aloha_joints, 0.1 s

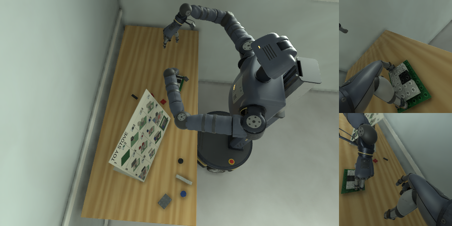R joints 62 69 -43 101 93 -75 -14, 526 -335 203, 0 0 -100, 75 66 0, 56, tips 15 -4 124, 15 92 125, 6 44 74, -10 40 67, -21 39 60. L joints 73 0 -88 72 92 -54 -33, 470 -188 23, 1 -1 -100, 14 99 -1, 93, tips 14 9 124, 23 -99 126, 6 -98 124, -10 -43 56, -22 -42 51. Torso joints 553. Base. Camera 429 631 1186, 3 -43 -90, -99 -14 4
[1.275, -0.006, -1.529, 1.250, 1.603, -0.937, -0.574, 0.96, 0.014, 0.009, 0.124, 0.023, -0.099, 0.126, 0.006, -0.098, 0.124, -0.010, -0.043, 0.056, -0.022, -0.042, 0.051, 1.081, 1.207, -0.756, 1.761, 1.628, -1.317, -0.252, 0.59, 0.015, -0.004, 0.124, 0.015, 0.092, 0.125, 0.006, 0.044, 0.074, -0.010, 0.040, 0.067, -0.021, 0.039, 0.060, 0.553, 0.000, 0.000, 0.000]

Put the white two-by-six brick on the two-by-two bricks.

[1.273, -0.008, -1.528, 1.246, 1.604, -0.949, -0.574, 1.00, 0.014, 0.012, 0.123, 0.023, -0.101, 0.126, 0.006, -0.101, 0.125, -0.010, -0.043, 0.056, -0.022, -0.042, 0.051, 1.083, 1.206, -0.756, 1.760, 1.628, -1.320, -0.252, 0.43, 0.015, 0.006, 0.120, 0.016, 0.079, 0.110, 0.006, 0.043, 0.074, -0.010, 0.040, 0.066, -0.021, 0.039, 0.061, 0.553, 0.000, 0.000, 0.000]
